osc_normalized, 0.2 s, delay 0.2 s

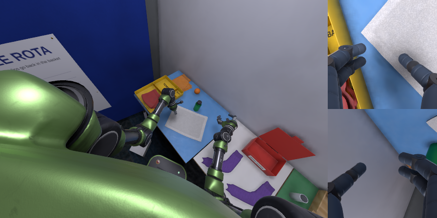R 617 -246 178, 82 12 -56, -44 76 -48, 49, tips 0 -34 145, 12 33 147, -12 32 146. L 579 144 93, 40 -5 -92, -74 -60 -29, 50, tips 0 34 146, 12 -33 146, -12 -33 147. Base. Camera 94 27 933, 45 21 -87, 42 -91 0

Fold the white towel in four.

[-0.003, -0.028, -0.031, 0.184, -0.003, -0.138, 0.21, 0.000, 0.000, 0.000, 0.000, 0.000, 0.000, 0.000, 0.000, 0.000, -0.016, 0.000, -0.006, 0.037, 0.006, -0.069, 0.20, 0.000, 0.000, 0.000, 0.000, 0.000, 0.000, 0.000, 0.000, 0.000, 0.000, 0.000, 0.000]
